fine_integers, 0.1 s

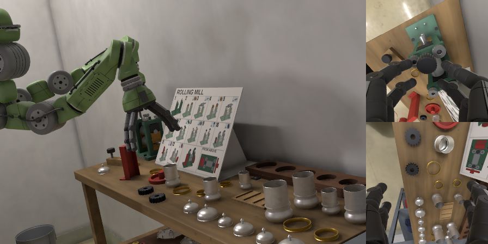R 380 -500 183, 14 -15 -98, 99 1 14, 126, tips 18 -74 147, 18 74 147, -18 74 147, -18 -74 147. L 605 54 204, -5 -9 -99, 90 -44 0, 46, tips 18 30 146, 18 -31 147, -18 -26 147, -18 26 147. Base. Camera -193 -1706 430, 48 86 -16, 84 -51 -17
38025,-49955,18326,20724,20757,-36,12610,1842,-7385,14667,1842,7367,14672,-1842,7368,14672,-1842,-7368,14672,60485,5359,20418,26172,16366,-1397,4571,1834,3021,14641,1842,-3150,14657,-1842,-2611,14683,-1842,2624,14670,0,0,0

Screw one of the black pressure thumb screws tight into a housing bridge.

38012,-49960,18333,20721,20756,-44,12610,1842,-7381,14668,1842,7362,14674,-1842,7362,14675,-1842,-7362,14675,61231,5221,20464,21238,22151,-1147,3988,1834,2863,14636,1842,-2849,14629,-1842,-2769,14697,-1842,2699,14667,6,8,0
